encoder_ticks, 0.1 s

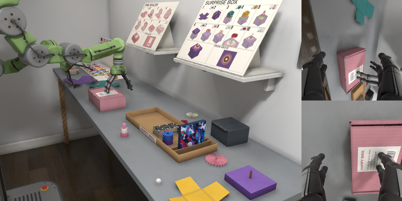R joints -19 31 43 23 138 122 -23, 614 -16 88, -2 0 -100, -100 0 2, 126, tips 19 -75 146, 18 73 146, -18 73 147, -18 -74 147. L joints -14 -55 59 113 19 -91 -143, 440 140 147, 67 -3 -75, 74 -4 67, 126, tips 19 74 147, 18 -74 147, -18 -74 147, -18 75 147. Torso joints 703. Base. Camera 65 -1411 533, 46 83 -33, 88 -48 1
1835,2405,2539,2312,3618,3438,1782,126,19,-75,146,18,73,146,-18,73,147,-18,-74,147,1884,1422,2719,3337,2263,1017,421,126,19,74,147,18,-74,147,-18,-74,147,-18,75,147,703,0,0,2048

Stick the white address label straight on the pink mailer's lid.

1842,2350,2645,2322,3572,3517,1740,126,19,-74,147,18,73,147,-18,73,148,-18,-74,147,1882,1420,2718,3339,2261,1017,422,126,19,74,147,18,-73,147,-18,-74,147,-18,74,147,704,0,0,2048
